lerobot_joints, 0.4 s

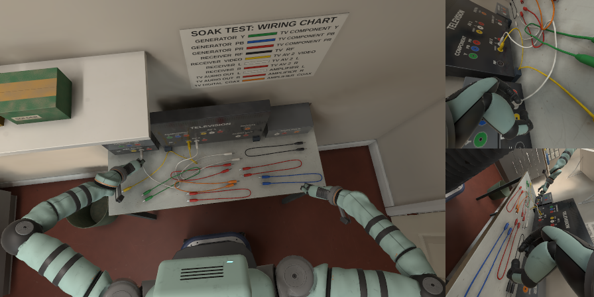R joints 88 126 -112 129 147 -27 -99, 349 -401 125, 39 -12 -91, 29 96 0, 8, tips 14 25 91, 15 54 92, 5 37 62. L joints 99 76 -122 110 23 -14 50, 529 270 53, 35 20 -92, -48 88 1, 8, tips 15 -25 90, 14 -55 92, 5 -36 62. Torso joints 200. Base. Camera 224 -50 1218, 28 -4 -96, -12 -99 0
{"right_j1.pos": 87.6, "right_j2.pos": 126.2, "right_j3.pos": -112.1, "right_j4.pos": 128.9, "right_j5.pos": 146.5, "right_j6.pos": -27.2, "right_j7.pos": -98.5, "right_grip.pos": 10, "right_thumb_x.pos": 14.4, "right_thumb_y.pos": 24.7, "right_thumb_z.pos": 90.6, "right_index_x.pos": 14.9, "right_index_y.pos": 54.3, "right_index_z.pos": 91.7, "right_middle_x.pos": 5.0, "right_middle_y.pos": 36.8, "right_middle_z.pos": 62.3, "left_j1.pos": 99.3, "left_j2.pos": 76.2, "left_j3.pos": -122.5, "left_j4.pos": 110.0, "left_j5.pos": 22.6, "left_j6.pos": -14.2, "left_j7.pos": 50.2, "left_grip.pos": 10, "left_thumb_x.pos": 15.0, "left_thumb_y.pos": -24.6, "left_thumb_z.pos": 90.0, "left_index_x.pos": 14.5, "left_index_y.pos": -54.5, "left_index_z.pos": 91.9, "left_middle_x.pos": 5.4, "left_middle_y.pos": -36.3, "left_middle_z.pos": 61.8, "t1.pos": 200.0, "forward.pos": 0.0, "left.pos": 0.0, "turn_left.pos": 0.0}

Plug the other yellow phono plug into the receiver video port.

{"right_j1.pos": 87.6, "right_j2.pos": 126.2, "right_j3.pos": -112.1, "right_j4.pos": 128.9, "right_j5.pos": 146.5, "right_j6.pos": -27.2, "right_j7.pos": -98.5, "right_grip.pos": 10, "right_thumb_x.pos": 14.5, "right_thumb_y.pos": 24.8, "right_thumb_z.pos": 91.0, "right_index_x.pos": 14.6, "right_index_y.pos": 54.3, "right_index_z.pos": 92.1, "right_middle_x.pos": 4.7, "right_middle_y.pos": 36.9, "right_middle_z.pos": 62.2, "left_j1.pos": 92.9, "left_j2.pos": 78.5, "left_j3.pos": -114.4, "left_j4.pos": 117.3, "left_j5.pos": 27.6, "left_j6.pos": -35.8, "left_j7.pos": 65.2, "left_grip.pos": 10, "left_thumb_x.pos": 14.8, "left_thumb_y.pos": -24.5, "left_thumb_z.pos": 90.0, "left_index_x.pos": 14.5, "left_index_y.pos": -54.6, "left_index_z.pos": 91.0, "left_middle_x.pos": 5.4, "left_middle_y.pos": -36.3, "left_middle_z.pos": 62.0, "t1.pos": 200.0, "forward.pos": 0.0, "left.pos": 0.0, "turn_left.pos": 0.0}
